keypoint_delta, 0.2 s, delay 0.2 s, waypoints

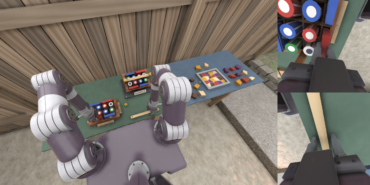R 113 881 340, 0 100 1, -30 -1 95, 44. L -349 814 250, 0 100 0, 30 0 -95, 19. Base. Camera 903, 0 85 52, 100 0 0

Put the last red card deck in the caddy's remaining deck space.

R500504501500500498500500498 L499510501500500504504500492 B500499500
